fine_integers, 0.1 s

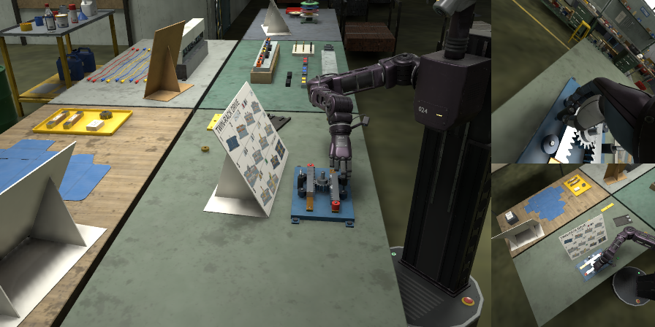R 520 7 76, -6 4 -100, 68 73 -2, 12, tips 12 25 105, 20 51 105, 5 50 105, -8 34 54, -18 33 49. Base. Camera 1433 825 739, -50 -73 -46, -82 57 -2
52044,714,7622,-11218,-28576,-161,1247,1223,2533,10451,2024,5060,10544,528,5022,10531,-818,3407,5402,-1827,3285,4860,0,0,0

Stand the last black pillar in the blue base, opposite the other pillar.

52042,714,5970,-11238,-28633,-219,1011,1224,2633,10451,2018,4925,10520,528,4922,10531,-819,3408,5418,-1810,3286,4863,0,-2,1
